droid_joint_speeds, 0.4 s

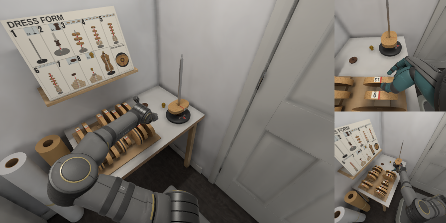R joints -43 63 -86 118 81 39 53, 484 -236 139, 69 2 -72, -35 -86 -37, 16, tips 13 20 104, 13 59 106, 5 36 62. Torso joints 438. Base. Camera -1 100 717, 52 -53 -67, -71 -71 0

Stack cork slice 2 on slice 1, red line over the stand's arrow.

[-0.33, 0.29, -0.19, -0.21, -0.56, 0.22, -0.02, 0.81, 0.000, 0.000, 0.000, 0.000, 0.000, 0.000, 0.000, 0.000, 0.000, -0.001, 0.000, 0.000, 0.000]
